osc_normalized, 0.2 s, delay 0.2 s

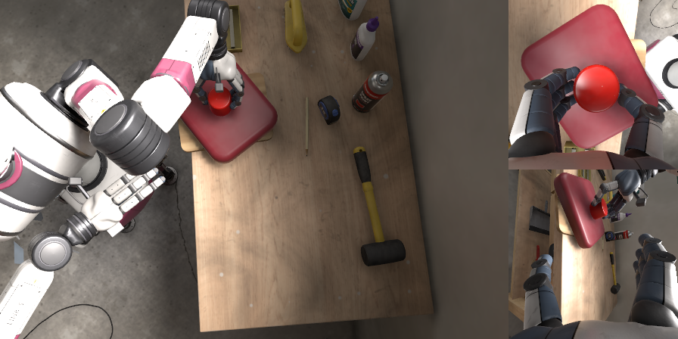R 396 162 176, 6 91 -41, 31 37 88, 126, tips 0 -75 145, 23 74 147, 0 74 147, -23 74 147. L 377 441 103, 30 -29 -91, -71 -71 -1, 57, tips 0 41 145, 23 -28 146, 0 -33 146, -23 -26 146. Camera 654 243 1009, -10 12 -99, 76 65 0

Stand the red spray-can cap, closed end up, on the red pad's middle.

[0.000, 0.000, 0.000, 0.000, 0.000, 0.000, -1.00, 0.000, 0.000, 0.000, 0.000, 0.000, 0.000, 0.000, 0.000, 0.000, 0.000, 0.000, 0.000, -0.001, 0.001, -0.008, 0.001, 0.005, 0.000, 0.33, 0.000, 0.000, 0.000, 0.000, 0.000, 0.000, 0.000, 0.000, 0.000, 0.000, 0.000, 0.000]
